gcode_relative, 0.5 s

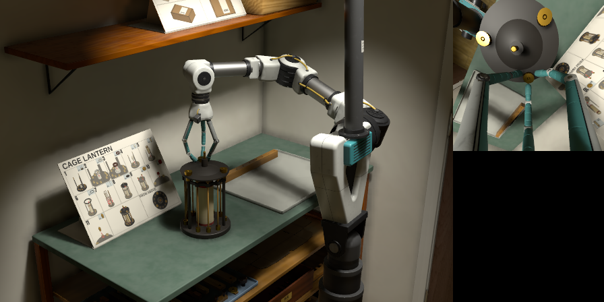R 544 38 234, 0 0 -100, 100 4 0, 32, tips 0 -22 199, 19 11 200, -19 11 200. Base. Camera -777 1592 1108, 57 -73 -38, -79 -61 0

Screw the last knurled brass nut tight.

G91 G1 X0.5 Y-0.3 Z0.0 A-0.3 B-0.2 C26.5 S31.3
